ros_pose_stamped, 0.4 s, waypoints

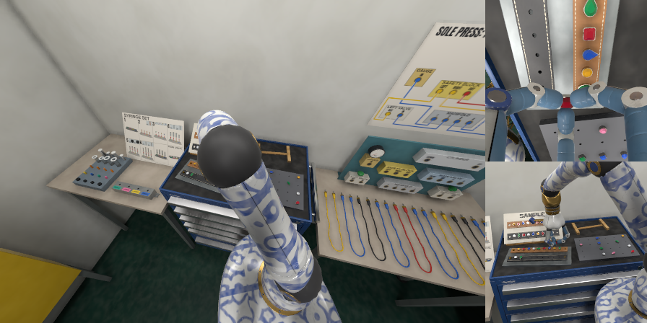R 481 145 1032, -1 -1 -100, 46 -89 1, 10, tips 0 -13 133, 12 6 133, -11 6 133. Base. Camera 18 138 1605, 66 -11 -74, -17 -99 0
pose: {position: {x: 0.4806, y: 0.1445, z: 1.0323}, orientation: {x: 0.971, y: 0.239, z: -0.006, w: 0.004}}
gripper: {position: 0.0103}
thumb: {thumb_x: 0.0000, thumb_y: -0.0126, thumb_z: 0.1329}
index: {index_x: 0.0122, index_y: 0.0064, index_z: 0.1330}
middle: {middle_x: -0.0114, middle_y: 0.0064, middle_z: 0.1329}
base: {forward: 0.0000, left: 0.0000, turn_left: 0.000}

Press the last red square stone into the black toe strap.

pose: {position: {x: 0.5091, y: 0.2512, z: 1.0223}, orientation: {x: 0.971, y: 0.240, z: -0.002, w: 0.001}}
gripper: {position: 0.0000}
thumb: {thumb_x: 0.0000, thumb_y: -0.0098, thumb_z: 0.1311}
index: {index_x: 0.0077, index_y: 0.0043, index_z: 0.1301}
middle: {middle_x: -0.0064, middle_y: 0.0036, middle_z: 0.1297}
base: {forward: 0.0002, left: -0.0004, turn_left: 0.001}
